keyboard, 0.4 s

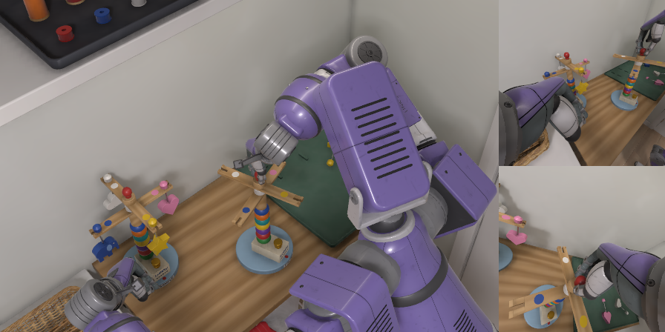R -40 1037 957, 1 100 0, -28 0 96, 15, tips 15 30 125, 24 60 126, 6 60 126, -10 41 62. L -269 1077 684, 47 87 17, 35 0 -94, 0, tips 21 -44 81, 18 -47 124, 6 -44 74, -10 -40 66. Base. Camera 1344, -4 72 69, 100 6 0

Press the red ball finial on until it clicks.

R> r7 x15 thumb 0 3 -1 index 0 -3 -1 middle 0 -3 -2 ring 0 1 -1
